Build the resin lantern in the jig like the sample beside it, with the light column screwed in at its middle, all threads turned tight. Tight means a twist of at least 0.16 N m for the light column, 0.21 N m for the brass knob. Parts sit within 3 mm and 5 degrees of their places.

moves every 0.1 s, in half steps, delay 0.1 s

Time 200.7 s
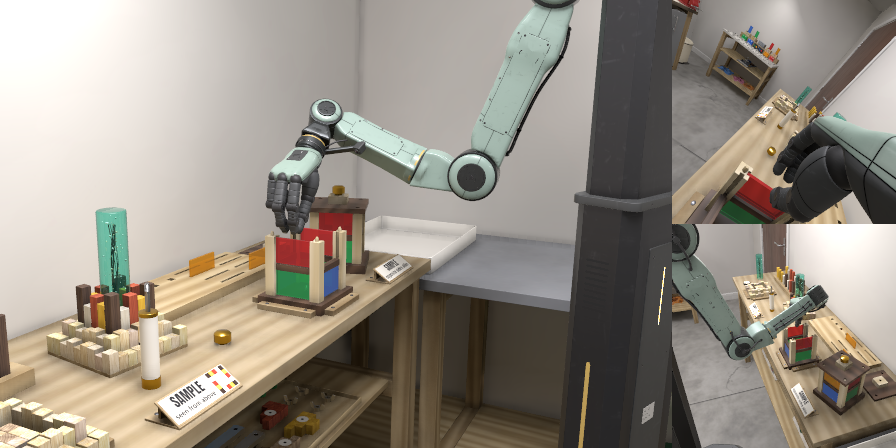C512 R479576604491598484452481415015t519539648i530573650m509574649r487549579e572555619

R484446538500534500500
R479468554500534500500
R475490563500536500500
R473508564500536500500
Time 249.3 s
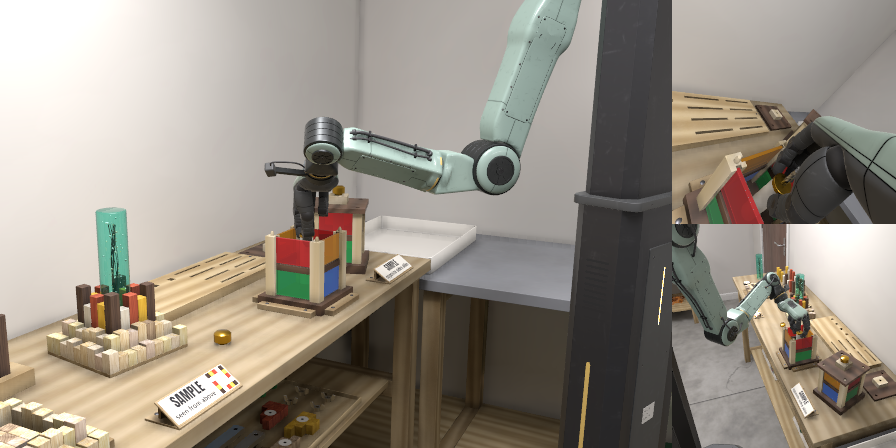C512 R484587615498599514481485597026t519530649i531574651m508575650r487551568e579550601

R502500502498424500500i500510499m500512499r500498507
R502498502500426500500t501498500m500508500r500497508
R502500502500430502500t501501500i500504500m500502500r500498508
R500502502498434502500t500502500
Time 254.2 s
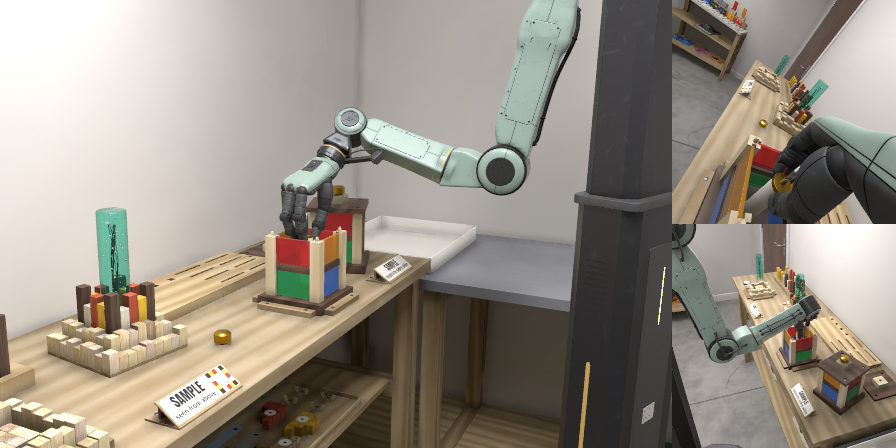C512 R484587614489599492420487442021t518532649i531572650m508573650r487550569e593553612

R502502500500562502500
R502502500502558502500
R502500498502554500500r500502499
R502502498500552500500
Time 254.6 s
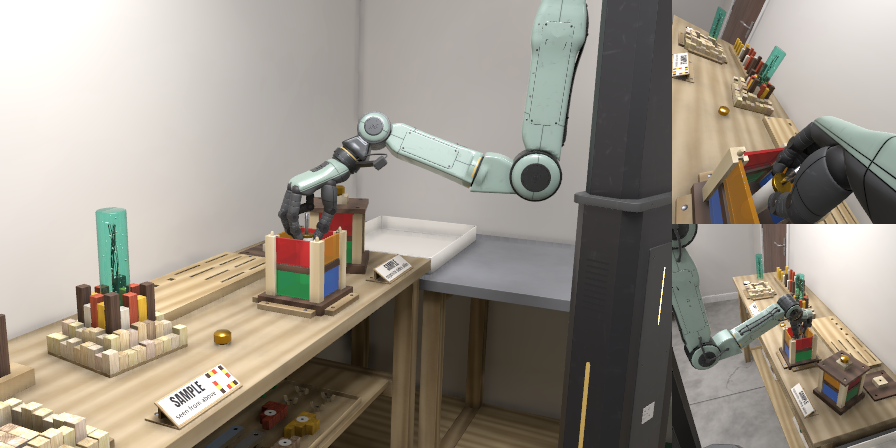C512 R484587615487599498402486484021t519532649i531573650m508573650r487551568e604554609

R502502500500550502500
R502500498502550500500
R502500498502550500500
R500502498502550500500
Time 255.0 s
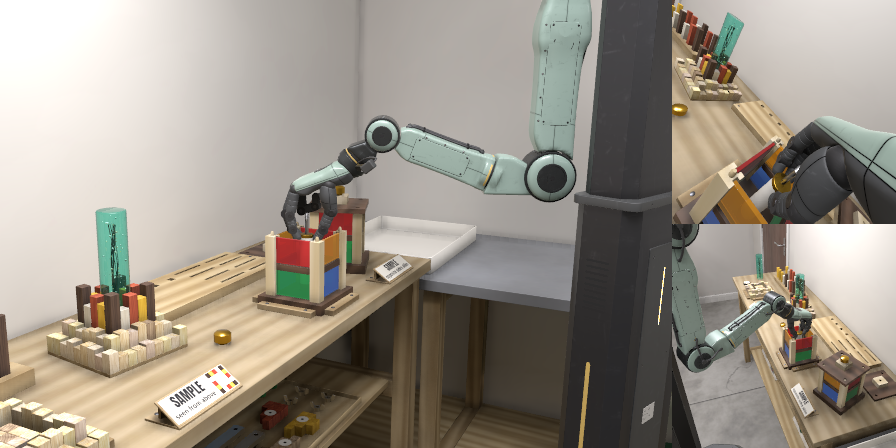C512 R484587615487599503403486522021t518532649i531573650m508573650r487552567e606554608

R500502498502552500500
R500500498502554500500
R500500498500560500500
R500500498500566500500
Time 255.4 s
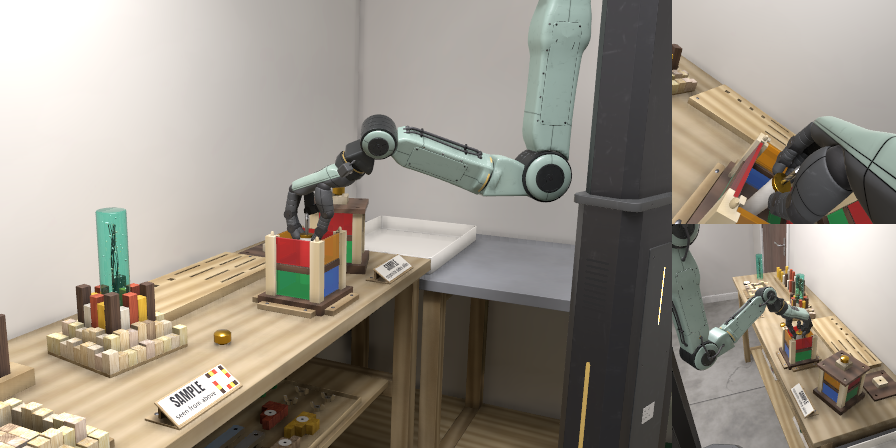C512 R484587615488599508420486559021t518532649i531573650m508573650r487552567e600553608

R500500498502570498500
R498500498502576498500
R498500498502578498500
R500500498500566498500
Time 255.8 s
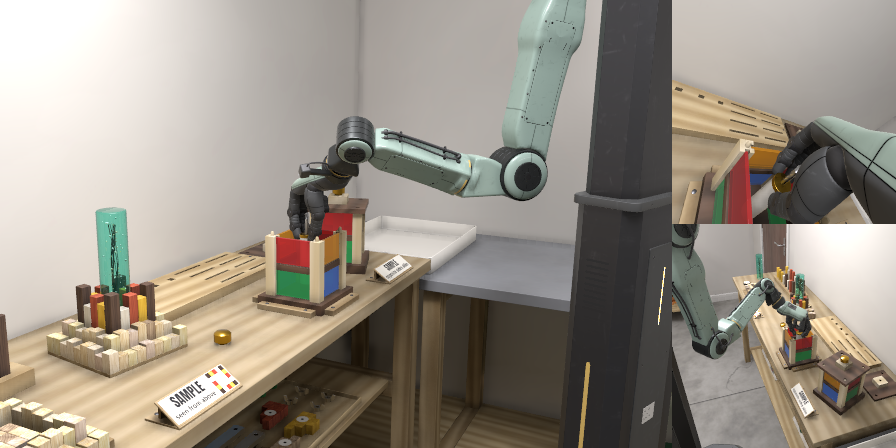C512 R485587615494599513464485592021t518532649i531572650m508573650r487552567e582551602

R500500498500548498500
R500500498502526498500t503510498m500494497
hold
R500500498500502498500
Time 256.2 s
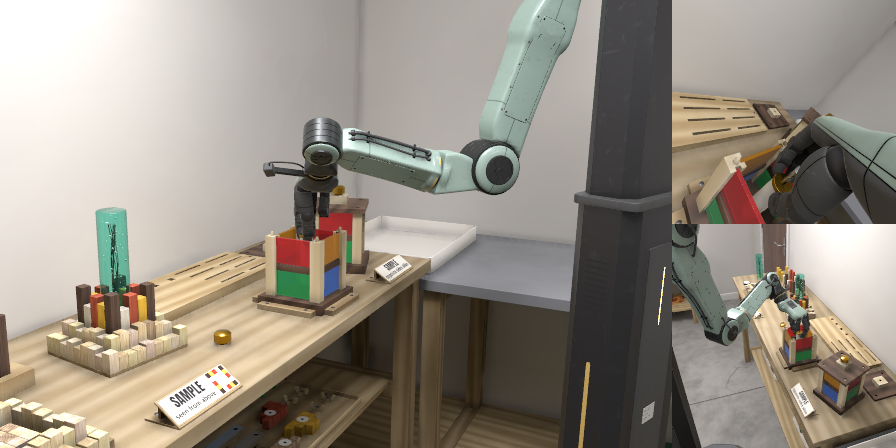C512 R485587615498599515493485599021t518532649i531572650m508573650r487552567e574548600

hold
Rt502508498i499496499m500495498
Rt501503500i500499500m500498500
R500500498500498500500t500499500i500501500m500501500
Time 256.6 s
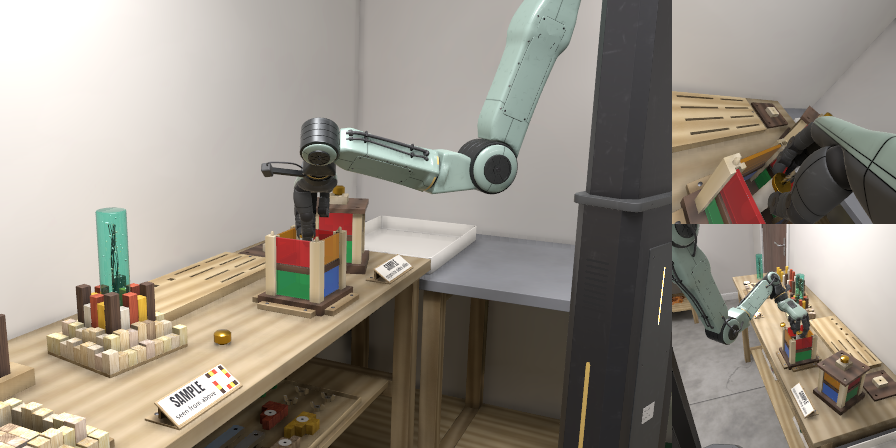C512 R485587615499599515493485599022t519532649i531573650m508574650r487552567e573548600

R500500500500496500500
R500500500500494500500t500499500i500501500
R500500500500480500500t500499500m500501500
R500500500500462500500t500497500i500503500m500503500
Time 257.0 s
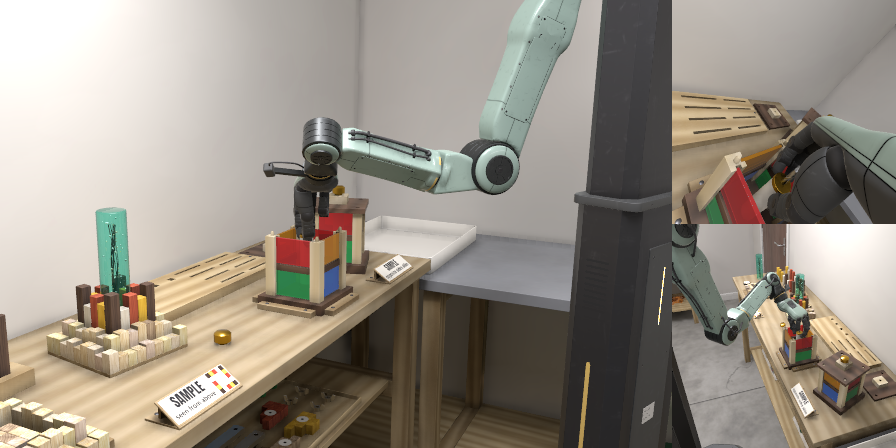C512 R485587615498599515485485598025t518531649i531575650m508575650r487552567e576549600

R502500500498440500500t500494500i500508500m500509500r500498504
R502500502498426500500t501495500i500509500m500511499r500498506
R503500503500426500500t501498500m500507500r500499506
R502500502500430502500t501501500m500502500r500499507
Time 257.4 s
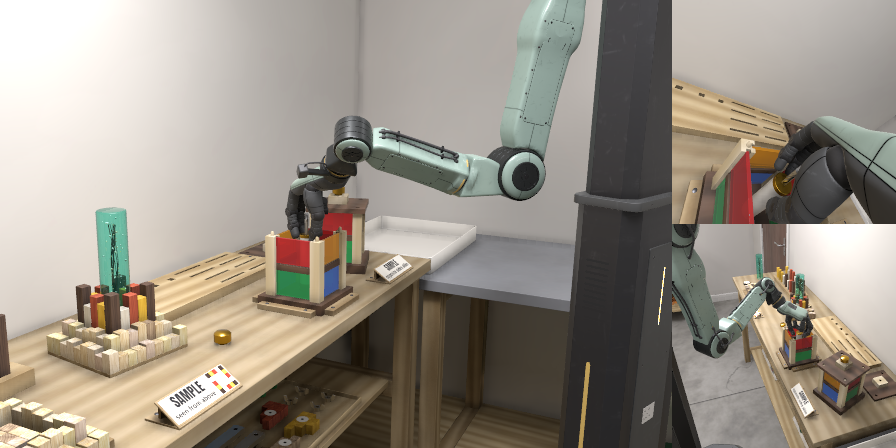C512 R485587615493599511439486578040t519526649i531583650m508586650r487550572e593553606

R500500500498432502500r500499506
R500500500498438500500r500498505
R500500500500446500500t500501500r500499503
R502500502500448502500
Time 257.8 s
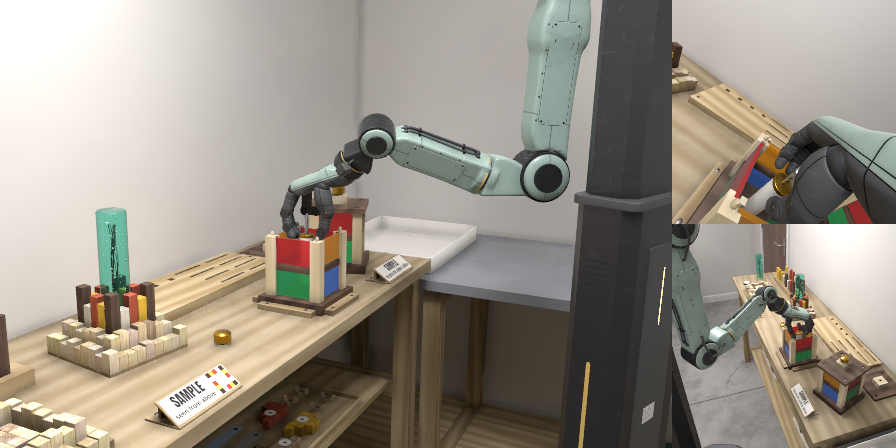C512 R484587614489599506410487541038t519527649i531584650m508585650r487548579e604554608

R500500502498448502500
R500502502498450500500
R500500502498452500500
R498500500498450500500
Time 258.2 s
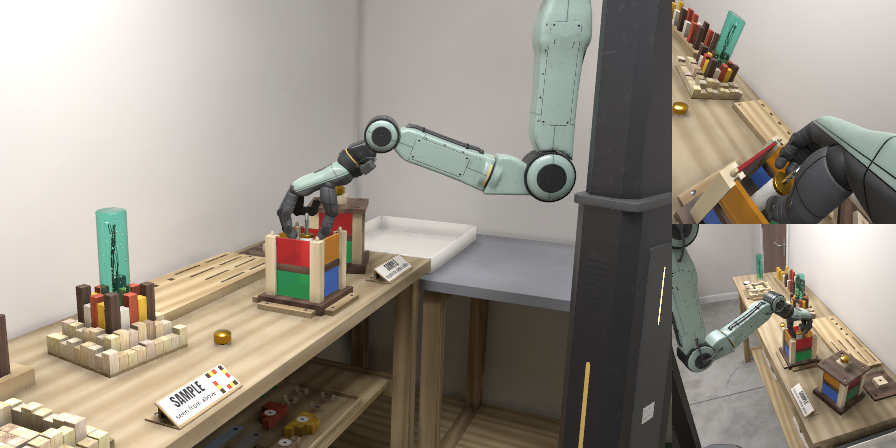C512 R485587614486599501401486503038t519527649i531584650m508585650r487548579e606554608

R498500502500450500500
R500500502500448500500
R500500500500444500500
R500500502500440500500
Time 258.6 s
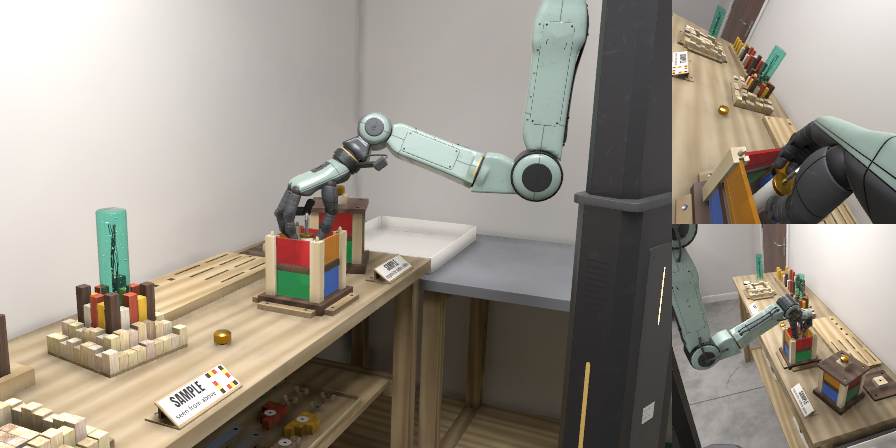C512 R484587614487599496408486463038t519527649i531584650m508585650r487548579e599553610

R498500502500438498500
R498500500500430498500
R498500500500420498500
R498500502499416496500
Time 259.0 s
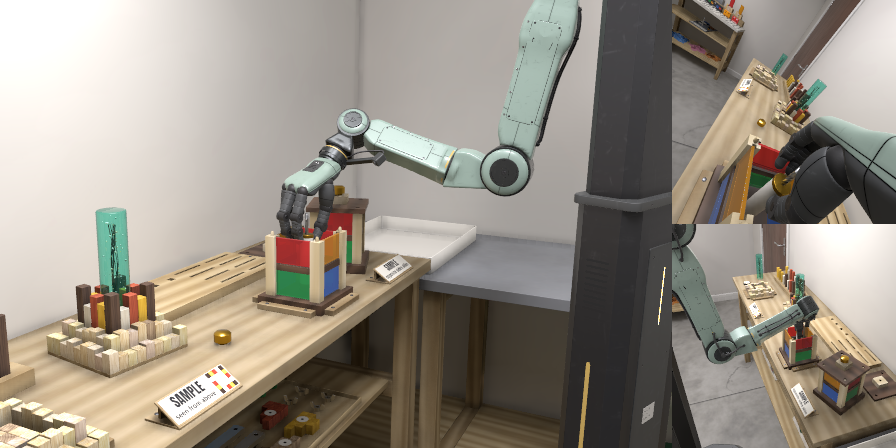C512 R484587614491599490441486421038t519527649i531584650m508585650r487548579e583551617

R498500502499414496500
R500500500500424498500
R500498498500442498500
R500498498502464498500
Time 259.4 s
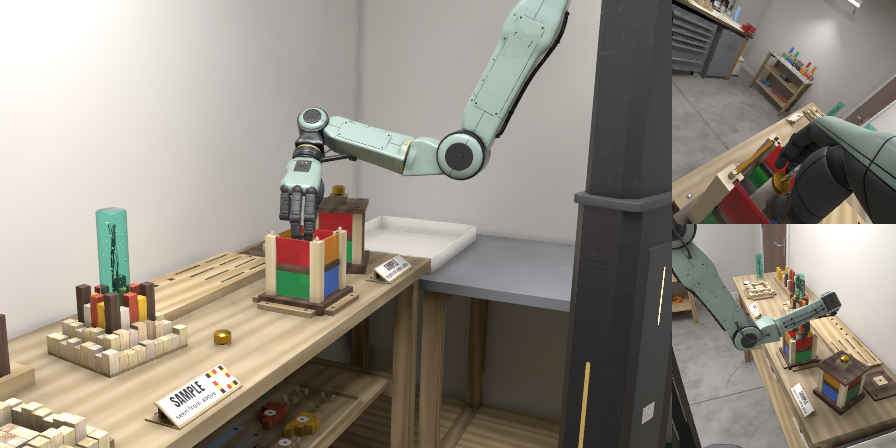C512 R484587614498599486492486401038t519527649i531584650m508585650r487548579e563544624

R500498500502486498500
R502500500
hold
hold
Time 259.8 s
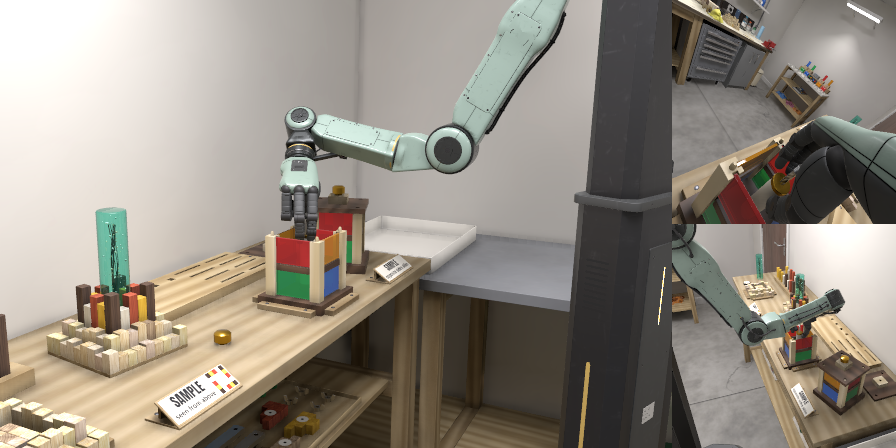C512 R485587614500599486498486401038t519527649i531584650m508585650r487548579e561542624

Rt500504500i499495500m500496500
R500500500t500505500i499494500m500494500
Rt500505500i500494500
Rt500499500i500494500m500494500
Rt500499500i500494500m500494500
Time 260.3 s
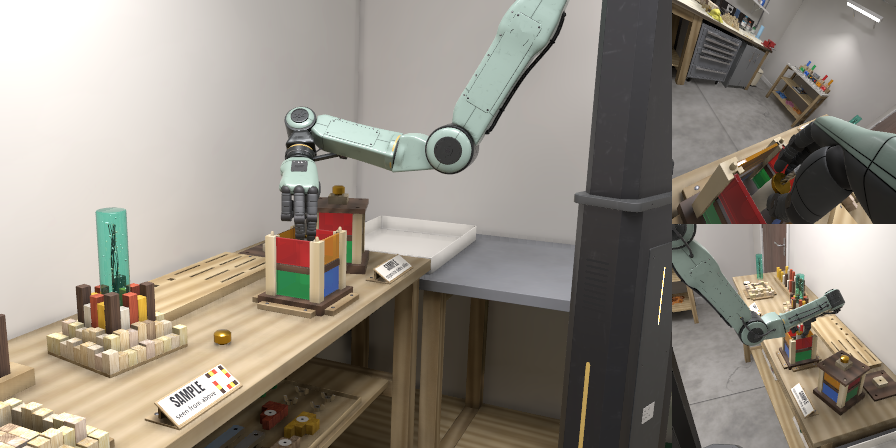C512 R485587614500599487498487401028t519531649i531578650m508579650r487548579e561542624

Ri500494500m500494500
Ri500494500m500494500
Ri500499500m500494500
Rt500503499i500497499m500499499
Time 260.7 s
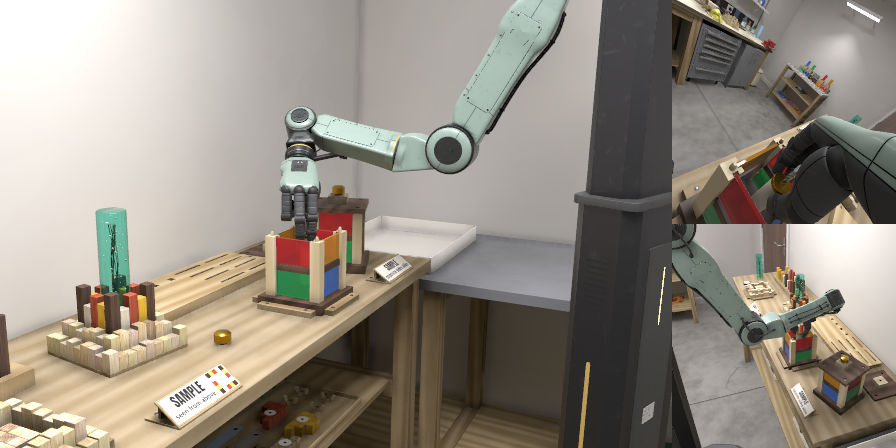C512 R485587614500599487498487401024t519529649i531573651m509572651r487548579e561542624

Rt501508498i499496498m500498498r500500499
Rt501511498i499494498m499497498r500500496
Rt501508499
R500500502500510500500r500500496
R500500502500526500500r500500497
